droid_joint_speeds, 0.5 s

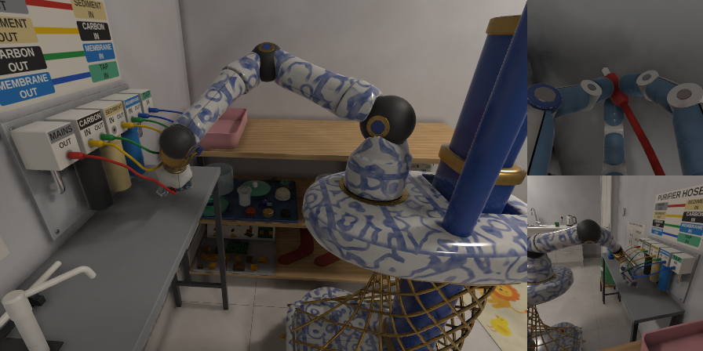R joints 38 69 65 105 70 -83 126, 604 -77 823, 35 -54 -76, -42 64 -64, 9, tips 0 -10 144, 12 5 145, -12 6 145. Torso joints 495. Base. Camera 297 602 1226, 5 -89 -46, -100 -6 1

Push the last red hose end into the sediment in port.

[-0.10, -0.21, 0.09, 0.74, 0.00, -0.28, 0.35, 1.00, 0.000, -0.003, 0.003, -0.003, 0.000, 0.002, 0.002, 0.002, 0.000, -0.001, 0.000, 0.000, 0.000]
